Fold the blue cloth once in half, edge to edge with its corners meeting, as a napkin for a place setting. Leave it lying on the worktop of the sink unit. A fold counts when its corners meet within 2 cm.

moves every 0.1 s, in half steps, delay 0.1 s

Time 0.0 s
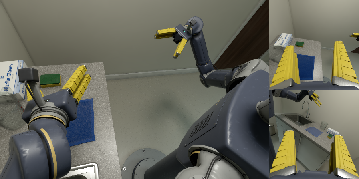C554 R553621405428507431431480570110e645679411 L459592320483536592591471529110e456602186

hold
R491504488 L497508497
R476510471501500498500 L491520490498500500500
R458518448503500495500 L484534483496500501500
R444526433503500495497e461522483 L478546479496500501497
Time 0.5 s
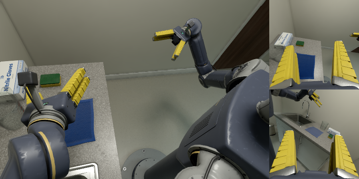C554 R548624399428509431431481569110e642681410 L458596318483537591591472529110e458601183

R438530423504500493500e452524479 L477556475495498503500
R437530419504500493495 L477556473495498503495
R437530421504500493500 L475556475494500501500
R437532421504500493493 L475556475494500501493
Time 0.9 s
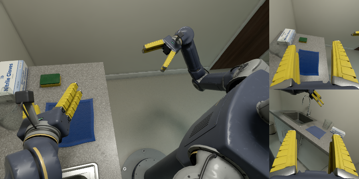C554 R535630382429514431429483569103e631686406 L453608313481540590592474530102e465598175

R437532421504500491500e443518477 L475556475495498503500
R437532421504500491489e436518475 L475558475495498503489
R435532421506500490500e436516475 L475558475494500501500
R435534421506500492484 L476558477492500502484
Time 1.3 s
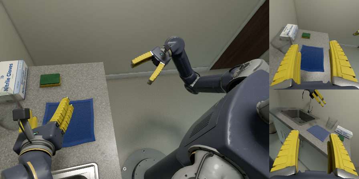C554 R521637365431521431428485568086e619689401 L447621308480543588592477532086e470595170

R437534421506500492500 L476558479493498504500
R438536423506500490481 L474558478493498504481
R438536423505502488500e434510465 L476558477492498502500
R436538423505502488479e432510459 L476560479492498502479
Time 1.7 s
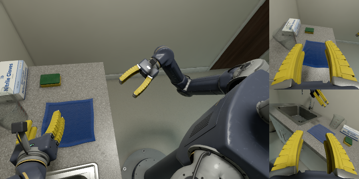C554 R507644348432528432427487567062e605691395 L442633303478547586592481534062e471594169

R435540421505500488500e435506461 L475562481493498504500
R438540423507500488478e435502462 L475562481491500504478
R438542423507500488500 L477564483491500504500
R438544425507500488484 L475564483491498504484
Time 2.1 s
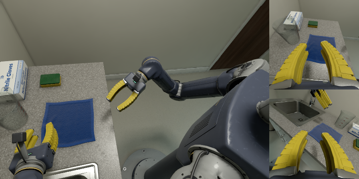C554 R494653331435536433426490566035e591692386 L437647299477551583593486535035e471596169

R439548427509500485500 L476566487489498505500
R439550427508500484500e436492456 L474568488489498505500
R441554428510500481500e437488462 L475572492487498505500
R443560429511500479500e434472492 L477576498485496506500
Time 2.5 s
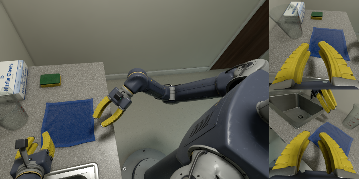C554 R481663315441547435425495565027e578690378 L432661297474557578593492537027e468601172

R454560446514500480500e439460519 L480570503485496506500
R469554464512500481500e451460527 L483558508487498505500
R483536482507500486500e467472518 L490536509489498505500
R492516494e486488510 L497516505
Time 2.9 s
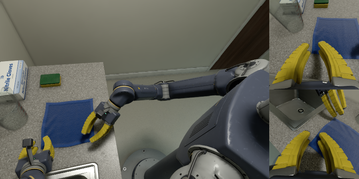C554 R474674306448560439424500565027e567683381 L428674298470563572592499539027e465609176

hold
L502500500500500500500
L500500500
hold
hold
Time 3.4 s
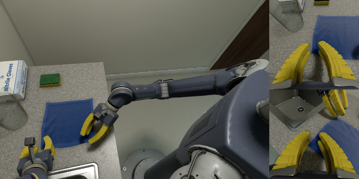C554 R473674306448560439424500565027e567683382 L428674298470563571592500539027e465609176

Le505512497
hold
Le507520496
L499498502e509522496
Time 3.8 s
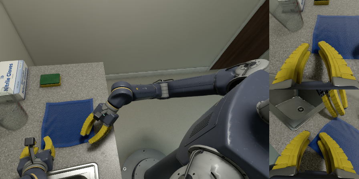C554 R473674306448560439424500565027e567683382 L428674298470563571592500539027e466612176

Le509524496
Le509522496
Le509524496
Le512528497
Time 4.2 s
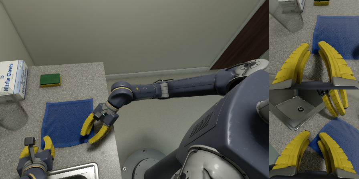C554 R473674306448560439424500565027e567683382 L428674298470563571592500539027e468617175

Le514532497
Le516536496
Le516540498
Le518546500
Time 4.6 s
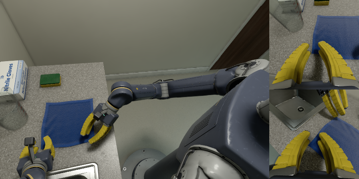C554 R473674306448560439424500565027e567683382 L428674298470563571592500539027e471624174

Le521552501
Le524556504
Le524560506
Le525560508
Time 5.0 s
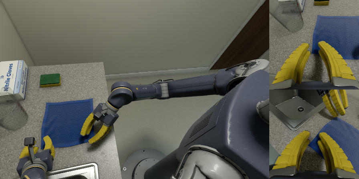C554 R473674306448560439424500565027e567683382 L428674298470563571592500539027e475636175

hold
Le507516502
hold
hold
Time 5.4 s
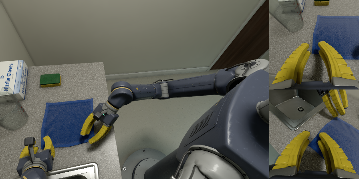C554 R473674306448560439424500565027e567683382 L428674298470563571592500539027e478641176

hold
R500502500 L500502500
R499506502 L502506501
R499510502 L505510503
R497512503 L505510503
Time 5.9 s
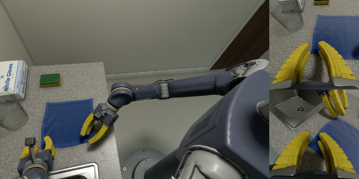C554 R473675307448560439424500565027e567683382 L428675299470563571592500539027e478642176

R499512502 L504510501
R499510502 L504510501
R499510502 L505510503
R497510503 L505510503
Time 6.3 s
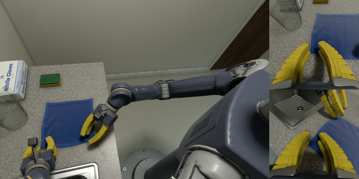C554 R473677307448560439424500565027e568684382 L429677299470563571592500539027e479644176

R497510503 L505510503
R498510500 L504512501
R500512500 L502512500
R500512500 L500512500
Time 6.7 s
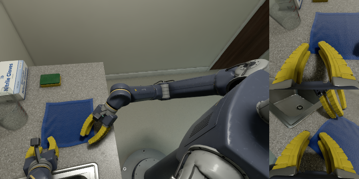C554 R472680307448560439424500565027e569685381 L430680299470563571592500539027e480646177

R500512500 L498512500
R500512500 L500512500
R500512500500500500497 L500512500
R500500500 L500500500
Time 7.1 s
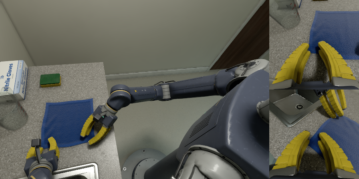C554 R472681307448560439424500565027e570685381 L430681299470563571592500539027e480646177

hold
hold
hold
hold
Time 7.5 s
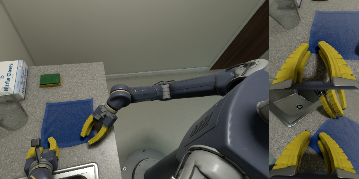C554 R472681307448560439424500565026e570685381 L430681299470563571592500539027e480646177

hold
hold
R500502500 L500504500
R500504500 L500508500
L500510500
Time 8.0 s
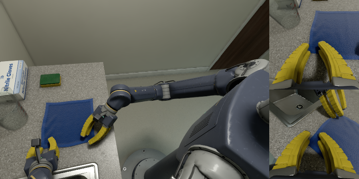C554 R472681307448560439424500565026e570685381 L430681299470563571592500539027e480646177

R500504498500500498490 L500512500500500500490
R498506499500500498490 L502512500
R496506499500500500490 L504510501498500500490
R493504498 L506510501
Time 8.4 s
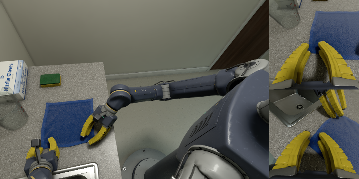C554 R472681307448560439424500565025e570685381 L430681299470563572592500539027e480647177

R493504498500500498490 L508508500
R495506497500500498491 L506508501498500500490
R495506497500500498491 L504508501500500500491
R498506499500500498491 L502508500500500500493
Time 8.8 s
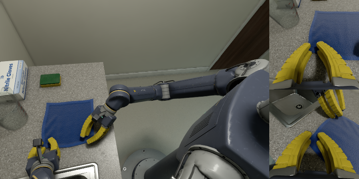C554 R471681307448560440424499565017e569684381 L432681300470563571592499539012e481647177

R498506499 L500508500498500500494
hold
hold
R500506498498500500492
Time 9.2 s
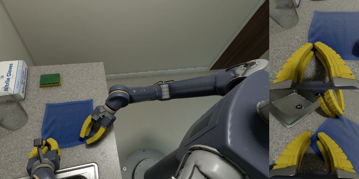C554 R471681307448560440424499565015e569684381 L432681300470564571592499539003e480647177

R500506500
R500506500500500498500
hold
hold
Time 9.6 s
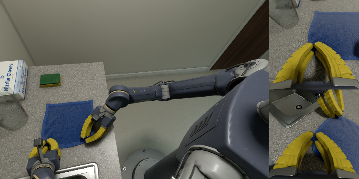C554 R471681307448560440424499565006e569684381 L432681300470564571592499539003e480647177

R499490504 L499490504500500502500
R498474509 L498474509
R498462515 L496462516
R498460517 L496462517
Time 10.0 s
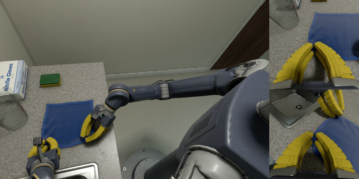C554 R470678308448560440424500565006e567682383 L432678301470563571592500539003e478646178

R497476513 L497476513
R497490505 L499490504
hold
hold
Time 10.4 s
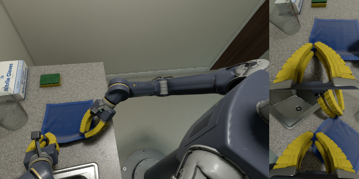C554 R470674310448560440424500565006e565680385 L431674303470563571592500539003e477646180

R497488513 L498484515
R495476530 L494470532
R490468552498500500500 L489462556502500500500
R488470567e501480537 L485464572
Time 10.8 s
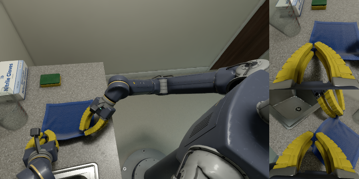C554 R469670315448560440424500565006e564677389 L430670308470563571592500539003e472648186

R486480578e507482537 L484476584502500501500
R485492580 L483492589502500501500
R484508578500500500494 L485508588502500501500
R485520574 L483520582502500501500
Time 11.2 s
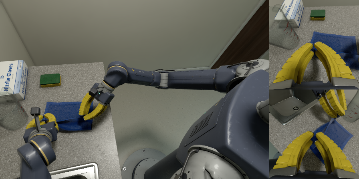C554 R466667331448560439424500565006e567674397 L427666326469562573592500539003e465656205

R491516548 L490518552
hold
R500500498500500502500
hold
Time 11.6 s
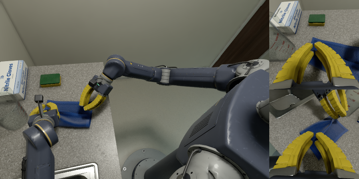C554 R465669339448560439424500565000e568673400 L425668335469561573592500539003e464659212

hold
hold
R500500500 L500500500
hold
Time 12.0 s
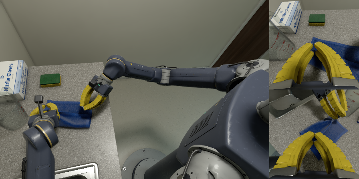C554 R465669339448559439424500565000e569673400 L425669334469561573592500539003e464659212

R498502492500500500521
R492506477
R490514467500500500525
R490524467
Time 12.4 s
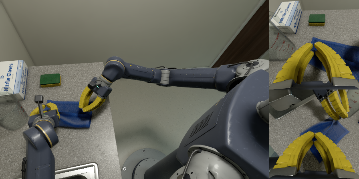C554 R463671335448559439424500565000e567674397 L425669334469561573592500539003e464659212

R492526477
hold
R500504498
hold
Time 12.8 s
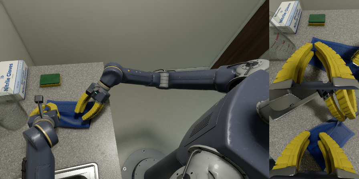C554 R462674332447559439424500565027e567676395 L425668335469561573592500539003e464659212

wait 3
R502510500
R504520499
R504524499
R502520500
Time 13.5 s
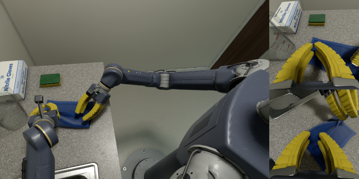C554 R463677332448559439424500565027e568677394 L425669335469561573592500539003e464659212

R500514500
R498508500
R496504501
R496502501500500500490
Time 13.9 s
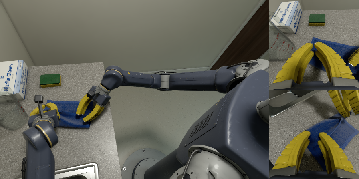C554 R463680332447559439424500565026e569678393 L425669335469561573592500539003e464659212

hold
R498500500500500500490
R498500499
R498500499500500500490
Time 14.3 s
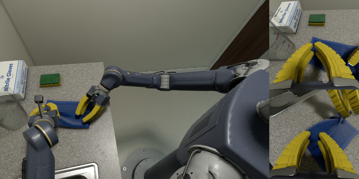C554 R462680332448559439424500565018e569678393 L425669335469561573592500539003e464659212

R498500499500500500491
R496500501500500500491
R496500501500500500491
R498500499500500500494
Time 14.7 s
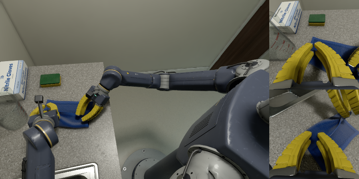C554 R461680332448559439424500565010e568677393 L425669335469561573592500539003e464659212

R498500499500500500495
R498498500500500500495
R498492500500500500495
R500484500
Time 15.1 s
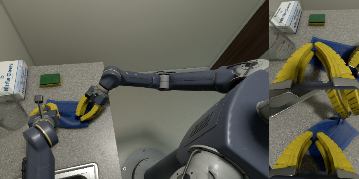C554 R461679332448559439424500565005e568677393 L425669335469561573592500539003e464659212

R500472500e490494500
R500466500500500500495
R500478498
hold
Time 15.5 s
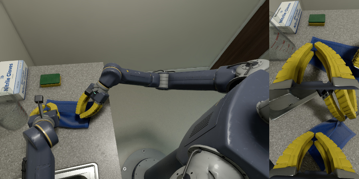C554 R461674332448559439424500565002e566675394 L425669335469561573592500539003e464659212

R500500500
R502502500500500500525
R504508501
R506514501
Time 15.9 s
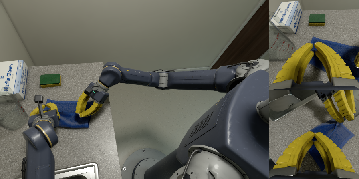C554 R461674332448559439424500565000e566676394 L425669335469561573592500539003e464659212

R504518501
R502518500
R500518500
R500518500
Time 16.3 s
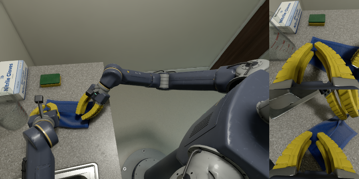C554 R462677332448559439424500565026e568677393 L425669335469561573592500539003e464659212

R498514500
hold
R498502499
R498502499500500500490
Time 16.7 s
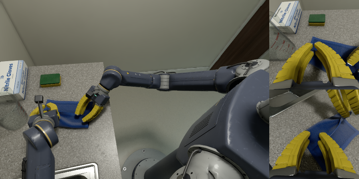C554 R462680332448559439424500565026e568678393 L425669335469561573592500539003e464659212

R496500501
R496500501500500500490
hold
R498500499
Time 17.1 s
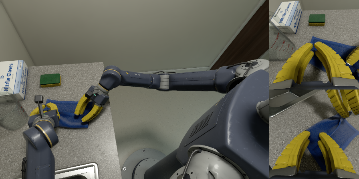C554 R461680332448559439424500565026e568678393 L425669335469561573592500539003e464659212

hold
R496500499
hold
R498500500500500500491
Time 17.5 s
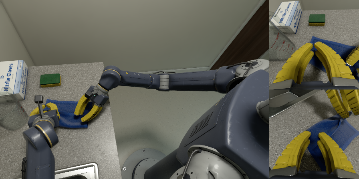C554 R460680331448559439424500565018e567677392 L425669335469561573592500539003e464659212

R498500500500500500491
R498500500500500500494
R498500500500500500495
R500498500
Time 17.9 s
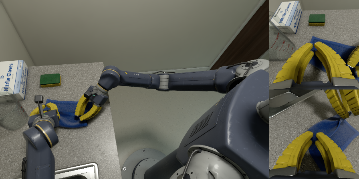C554 R460680331448559439424500565002e567677392 L425669335469561573592500539003e464659212

R500490500
R500480500
R500470500
R500470500500500500495
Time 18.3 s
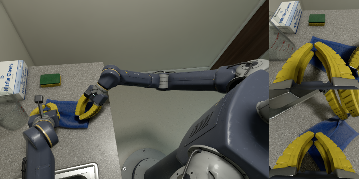C554 R460677331448559439424500565002e566676393 L425669335469561573592500539003e464659212

R500482500
hold
hold
R506506499500500500525
